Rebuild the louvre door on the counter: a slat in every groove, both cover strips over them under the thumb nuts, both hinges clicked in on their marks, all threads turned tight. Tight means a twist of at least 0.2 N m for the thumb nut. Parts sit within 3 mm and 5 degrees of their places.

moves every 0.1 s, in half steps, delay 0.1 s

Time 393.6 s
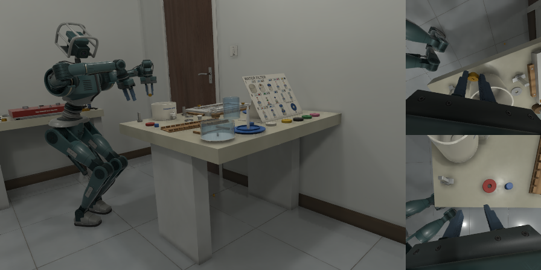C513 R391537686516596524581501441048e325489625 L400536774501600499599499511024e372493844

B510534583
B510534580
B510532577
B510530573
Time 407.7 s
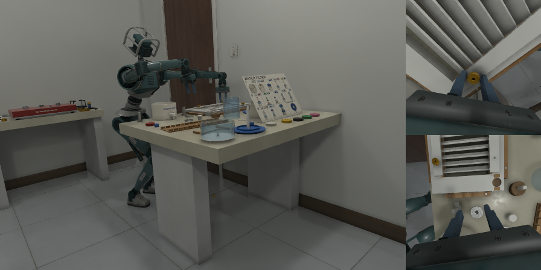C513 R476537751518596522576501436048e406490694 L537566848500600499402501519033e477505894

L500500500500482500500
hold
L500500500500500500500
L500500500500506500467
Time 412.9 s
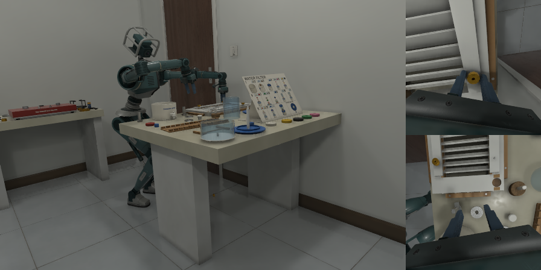C513 R476537751518596522576501436048e406490694 L537566848500600500458500591033e477505894

L500500500499388499500e499496501
L500500500499388499500
L500500500499400499500
L500502500500418500500
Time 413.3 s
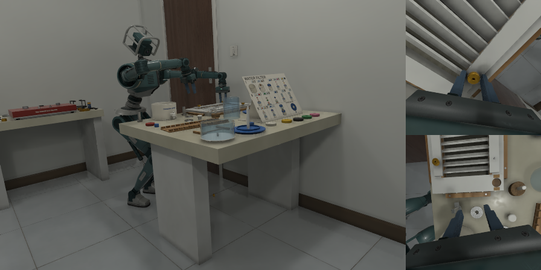C513 R476537751518596522576501436048e406488694 L536566848501600499406501533033e477505894

L500500500500452500500
L500500500500482500500
L500500500
hold
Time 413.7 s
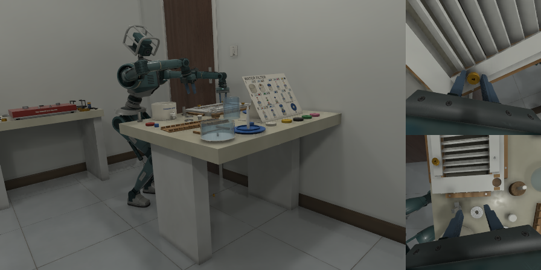C513 R476537751518596522576501436048e406488694 L537566848500600499400500504033e477506894

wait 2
L500500500500532500467
L500500500500566500500
L500500500500592500500
L500500500500604500500
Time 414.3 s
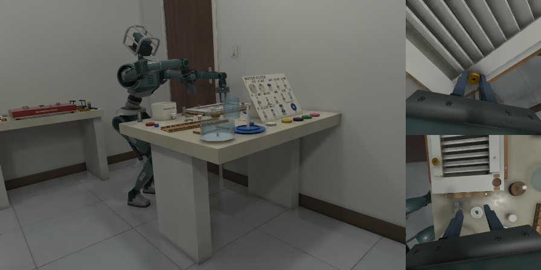C513 R476537751518596522576501436048e406488694 L536566848500600499404501527025e477506894

L500500500500610500500e501496499
L500500500501612501500
L500500500501614501500
L500500500501614501500
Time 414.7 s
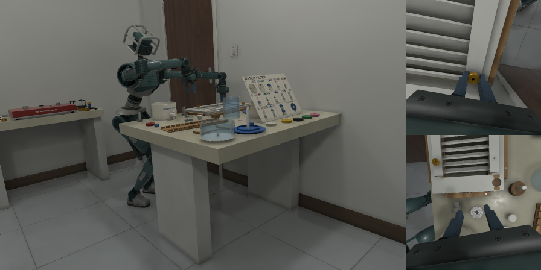C513 R476537751518596522576501436048e406488694 L536566848501600499449501586024e476506894

L500500500501614501500e500494500
L500500500501612501500
L500500500501614501500
L500500500501614499500
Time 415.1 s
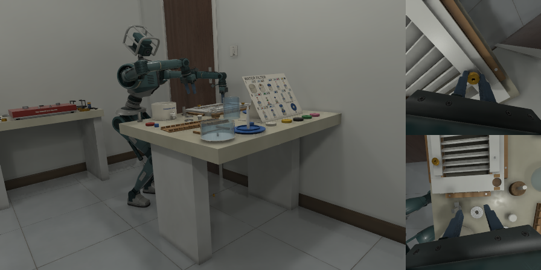C513 R476537751518596522576501436048e406489694 L536566848500600499538501593024e477506894

L500500500501614499500e501498499
L500500500500612500500
L500500500501612501500
L500500500501614501500
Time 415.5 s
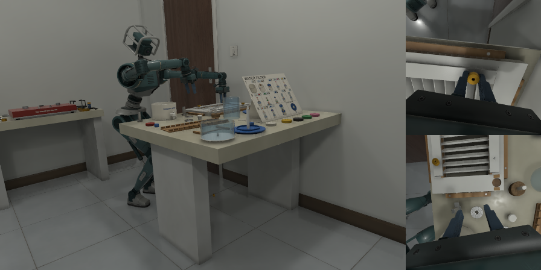C513 R476537751518596522576501436048e406488694 L536566848501600499589500545024e476506894

L500500500500614500500e501492501
L500500500500614500500
L500500500500612500500
L500502500500614500500
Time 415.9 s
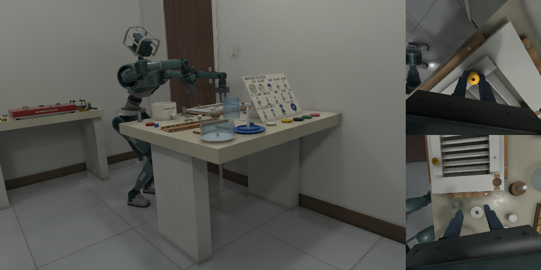C513 R476537751518596522576501436048e406489694 L536566848500600499594499466024e477505894

L500502500501614501500
L500502500501614501500e500498497
L500502500501612501500
L500502500500610500500
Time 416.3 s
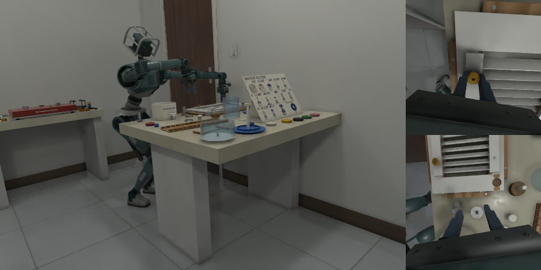C513 R476537751518596522576501436048e406489694 L536566848501600499540499408024e477506894

L500502500501600501500
L500502500501578501510e500496497
L500500500500518500509
L500500500500456500500
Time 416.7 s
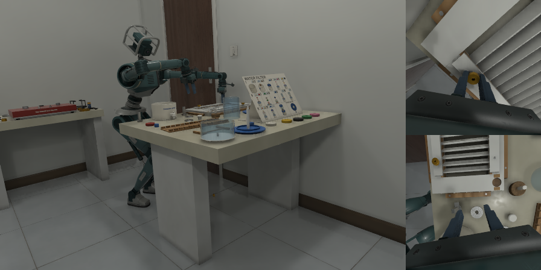C513 R476537751518596522576501436048e406488694 L536566848500600499472499404027e477506894

L500500500501412499500
L500500500501394499500e501500499
L500500500500388500500
L500498500499386499500
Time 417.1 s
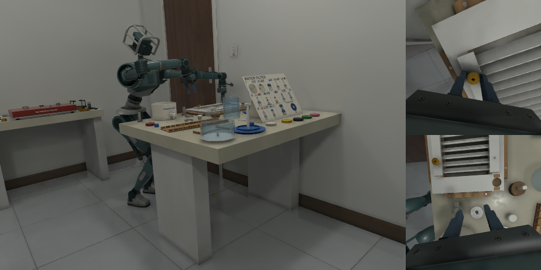C513 R476537751518596522576501436048e406488694 L536567848501600500531500405033e477506894

L500500500499386499500e501496501
L500500500500386500500
L501500501500386500500
L500500500500388500500
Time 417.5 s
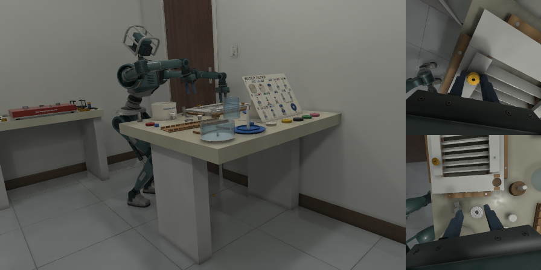C513 R476537751518596522576501436048e406489694 L536566848501600500586499448033e477506894

L499500501500388500500e500500500
L500500500499386499500
L501500499499386499500
L500502500500386500500e501496499
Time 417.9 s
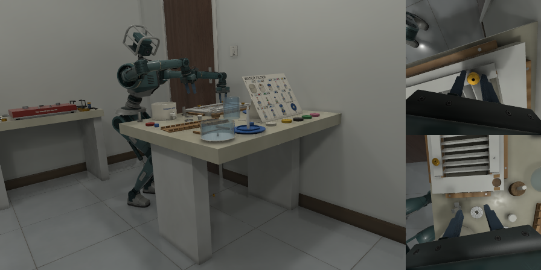C513 R476537751518596522576501436048e406488694 L536566848501600499596500527033e477506894

L500500500500388500500
L500498500500388500500
L500500500500388500500
L500500500500386500500
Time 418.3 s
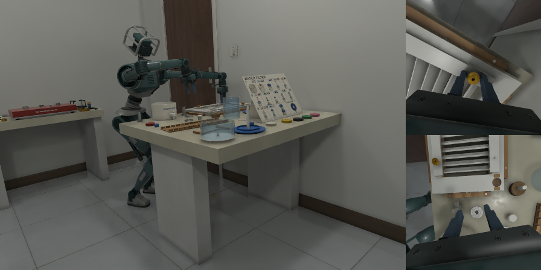C513 R476537751518596522576501436048e406489694 L537566848500600499547500588033e477506894

L500500500499386499500e500496503
L500500500499386499500
L500500500500386500500
L500500500500388500500
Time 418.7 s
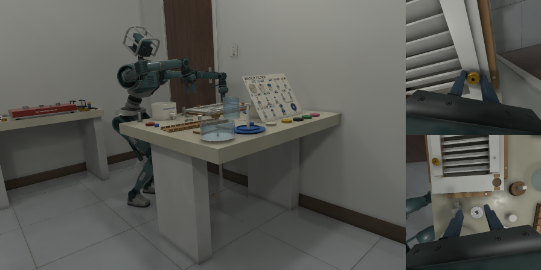C513 R476537751518596522576501436048e406489694 L537566848501600499468501595033e477506894

L500500500500388500500
L500500500499388499500e499498501
L500500500499400499500
L500500500500418500500
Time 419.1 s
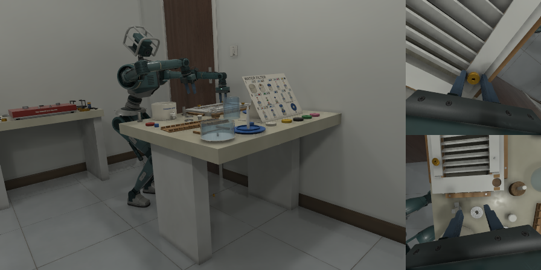C513 R476537751518596522576501436048e406488694 L537566848500600499409501542033e477507894

L500502500500452500500
L501500499500482500500
hold
hold
